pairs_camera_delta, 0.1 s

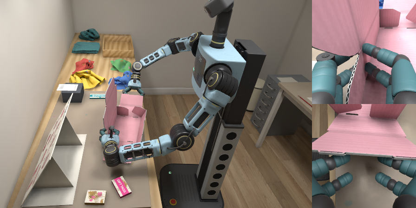R -145 -18 1464, -10 98 -20, -99 -11 -8, 35, tips 19 -26 110, 19 26 110, -19 25 110, -19 -25 110. L -239 141 1192, -25 -36 90, 96 7 29, 0, tips 19 4 125, 19 -8 129, -19 -5 127, -19 7 126. Base. Camera 1669, 8 -82 -57

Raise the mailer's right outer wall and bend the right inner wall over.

R: position x=-1 y=+6 z=-18 rotation rx=-3.2 ry=-10.5 rz=+2.7 grip=-1 thumb thumb_x=+0 thumb_y=+0 thumb_z=+0 index index_x=+0 index_y=+0 index_z=+0 middle middle_x=+0 middle_y=+0 middle_z=+0 ring ring_x=+0 ring_y=+0 ring_z=+1 | L: position x=+1 y=+8 z=+7 rotation rx=-1.3 ry=-0.1 rz=-0.1 thumb thumb_x=-1 thumb_y=-13 thumb_z=-8 index index_x=+0 index_y=+32 index_z=-24 middle middle_x=+0 middle_y=+29 middle_z=-22 ring ring_x=+0 ring_y=-30 ring_z=-21 | base forward=+0 left=+0 turn_left=+0.0
